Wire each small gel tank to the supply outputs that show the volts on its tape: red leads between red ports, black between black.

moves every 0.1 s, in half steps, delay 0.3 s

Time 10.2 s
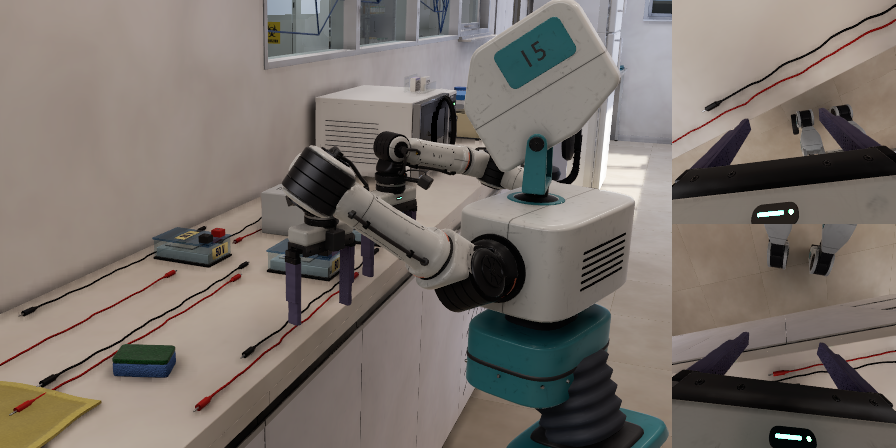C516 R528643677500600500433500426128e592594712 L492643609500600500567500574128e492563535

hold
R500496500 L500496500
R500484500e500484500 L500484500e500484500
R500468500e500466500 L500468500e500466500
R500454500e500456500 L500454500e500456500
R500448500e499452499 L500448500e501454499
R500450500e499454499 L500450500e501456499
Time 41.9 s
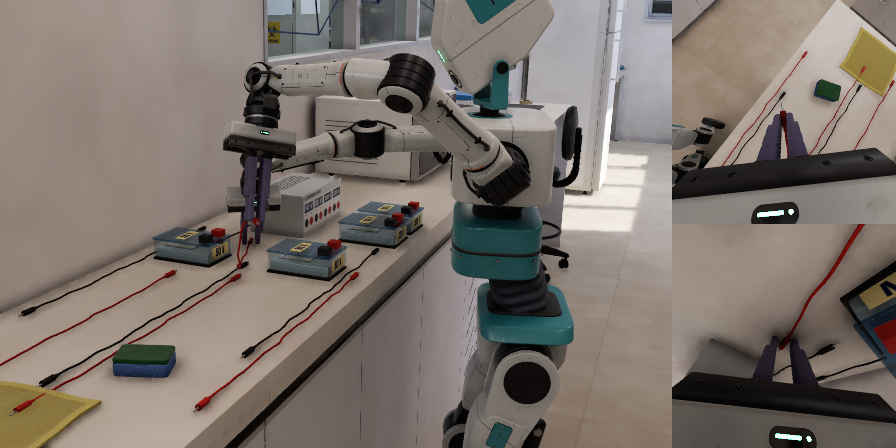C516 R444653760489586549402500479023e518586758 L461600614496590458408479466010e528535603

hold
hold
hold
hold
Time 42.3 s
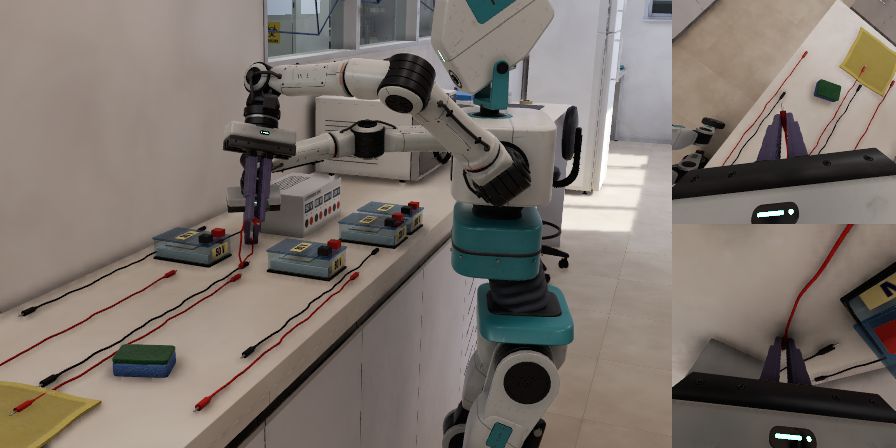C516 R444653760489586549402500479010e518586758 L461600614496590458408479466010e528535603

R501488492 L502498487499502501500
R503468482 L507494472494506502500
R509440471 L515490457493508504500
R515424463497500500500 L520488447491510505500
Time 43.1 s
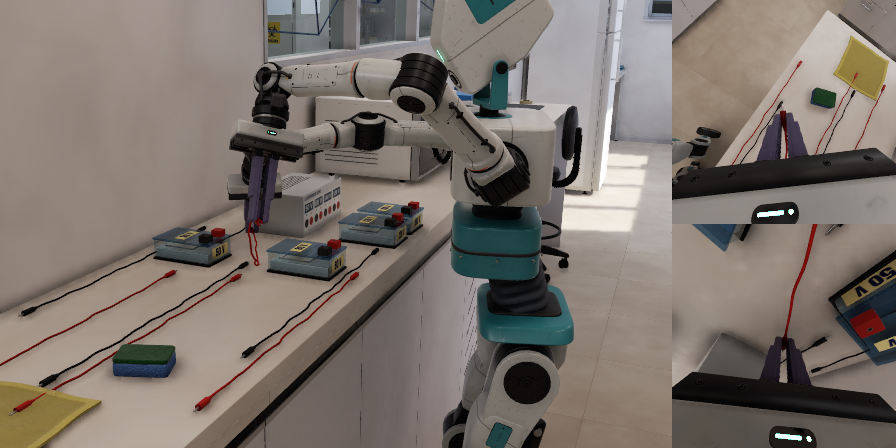C516 R445642754489587548402499479010e518580758 L463598605490588453407475472010e534534596

R531434454466512504500 L548496439485514508500
R531436454466512504500 L553498442487516506500
R533436452467512502500 L558500448484516506500
R533436452467510502500 L559504455484514506500e568554448
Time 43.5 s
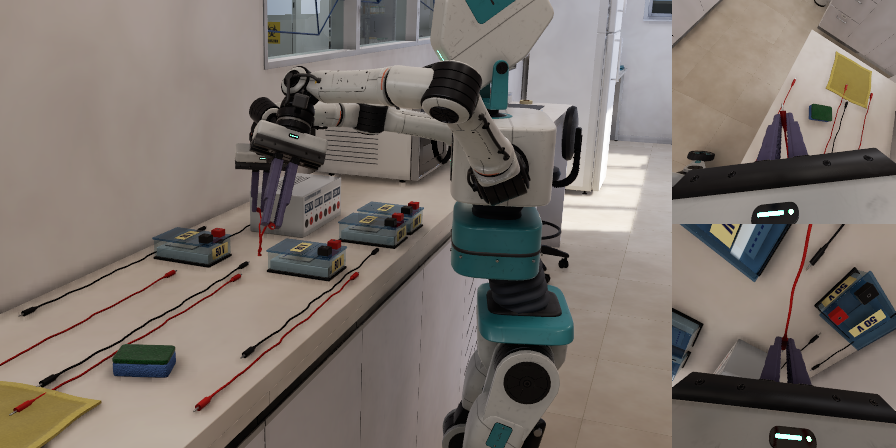C516 R451626744489595530401493487010e520571766 L471596590480582447406468486010e546537583

R530438455469510504500 L556506464487512506500e568544462
R528442459471510504500 L551506471490510504500e563546468
R522454467476508503500 L542506479491508502500e552532481
R516468475483506502500 L531506483493504501500e542508493
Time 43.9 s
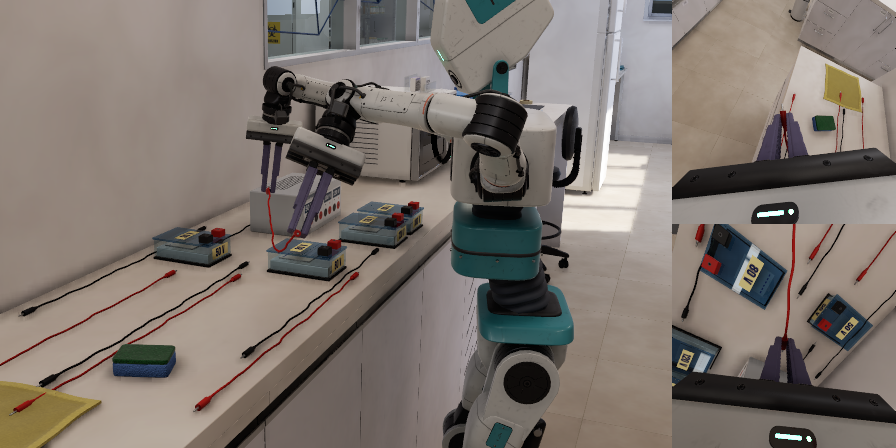C516 R458612733488599506401488498010e522565775 L483596579468575442408461502010e562549569

R508484488490504501500 L518502490e524494500
Le511496501
hold
hold
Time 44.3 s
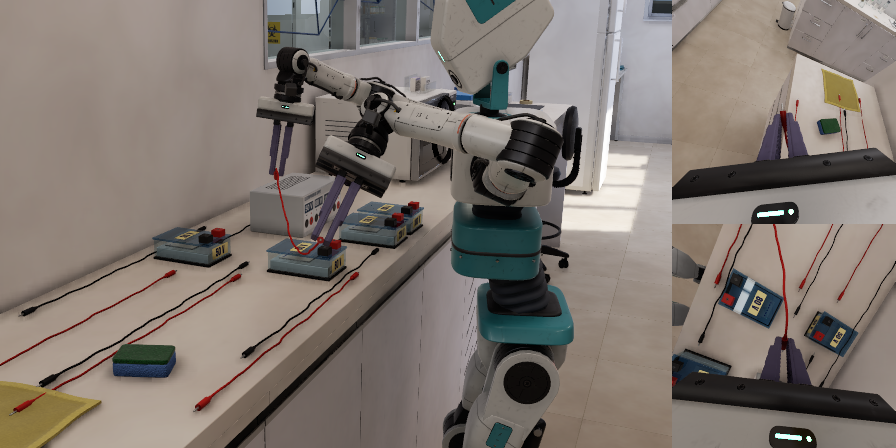C516 R464601726485598489401486506010e524564780 L492597574461570440410459511010e574556564

hold
B500500495
R500500500 B500500486
B500500476
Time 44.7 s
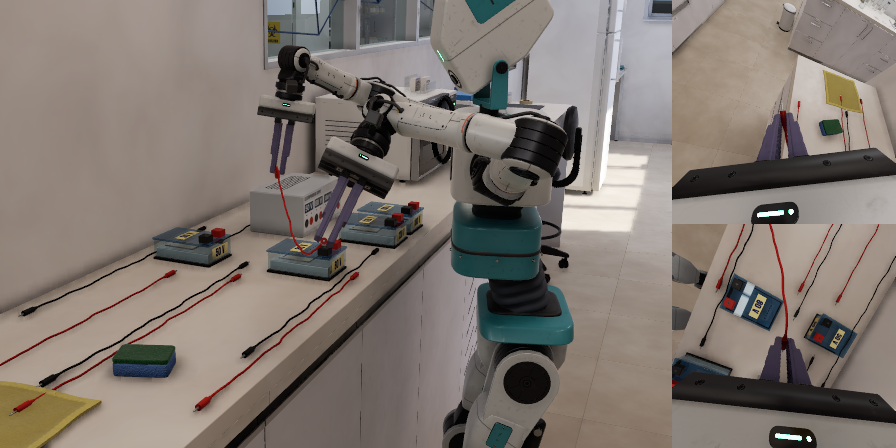C516 R464601725485598488401486507010e525564781 L493597574462570439409459510010e575556565

R500500503 L500500503500502500500 B500500467
B500500458
R501500501 L499500501 B500500449
R501500501 B500500442
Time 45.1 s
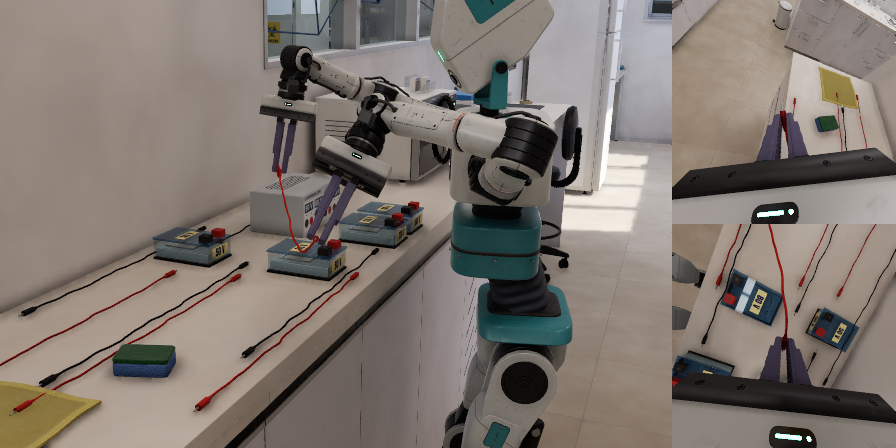C516 R465601730485598489402486511010e528564784 L488597578459570441410459514010e570556566

B500500436
B500500431
R501500501 L500498503 B500500426
B500500423
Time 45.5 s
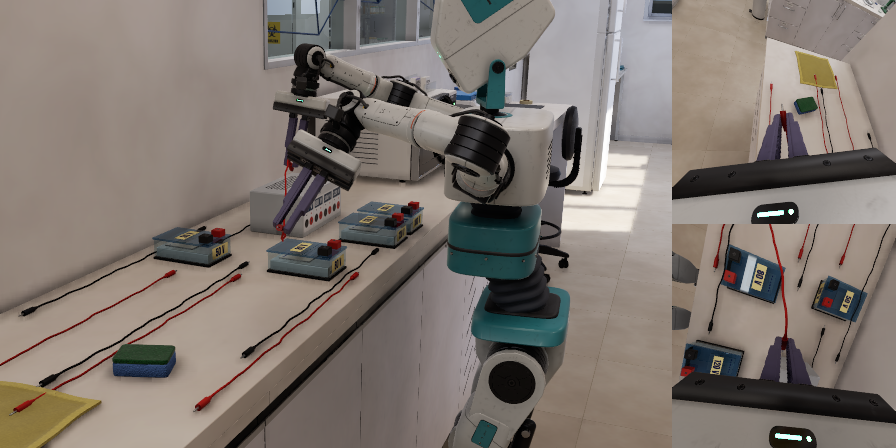C516 R472601751483598491404486526010e542564794 L472597596450570448413459528010e551556572

B500500422
L500500500 B500500421
B500500422
B500500424
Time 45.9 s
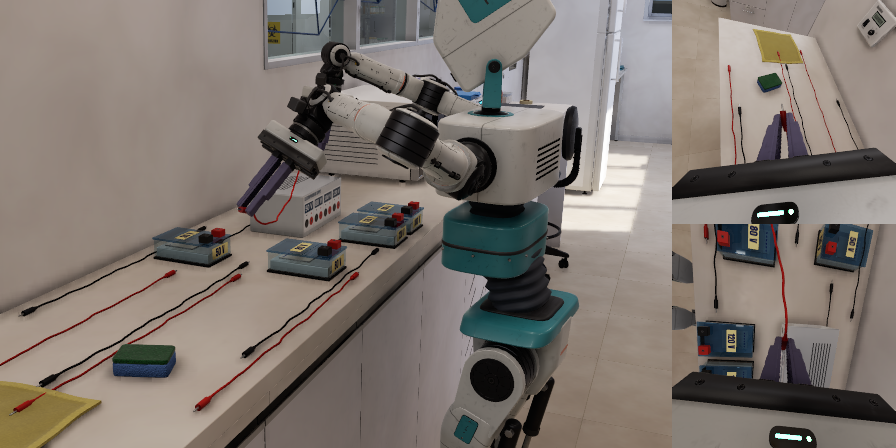C516 R488601778481598495413486547010e566564804 L453597628440570460422459547010e524556586

B500500427
B500500431
B500500436
B500500443
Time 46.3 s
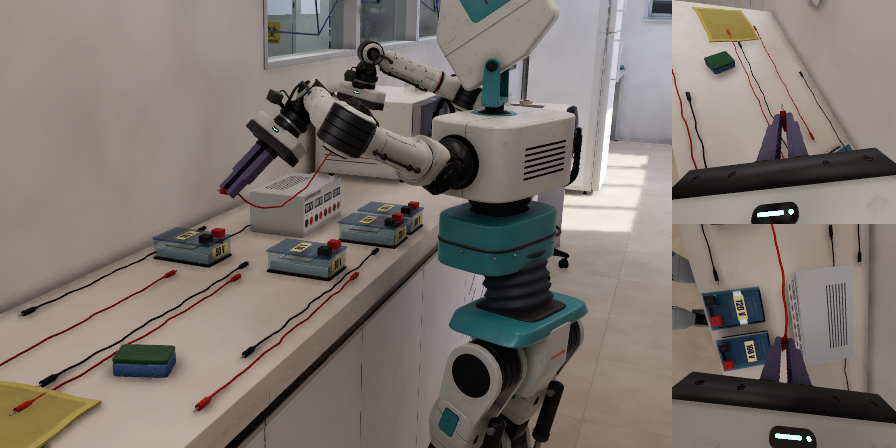C516 R511601802480598499426486566010e593564809 L441597665433570476435459564010e500556607

R499500499 B500500450
L500500497 B500500458
B500500467
B500500477
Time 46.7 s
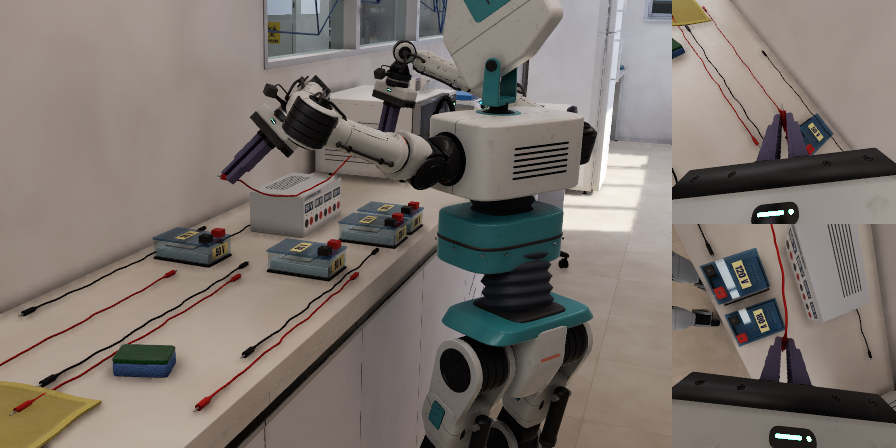C516 R534601818481598503441486579010e616564808 L438597697429570490449459576010e484556629

R497500500 B500500487
L500500497
hold
R499498499 L499500499
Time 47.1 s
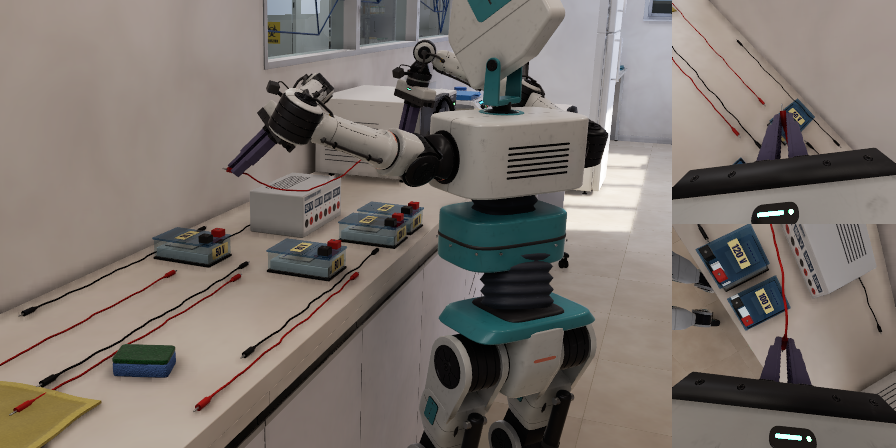C516 R547601824481598505450486585010e628564806 L439597714428570498458459581010e478556641

hold
hold
R496498511 L499500511503506497500
R494496524501500504500 L500500524509514495500
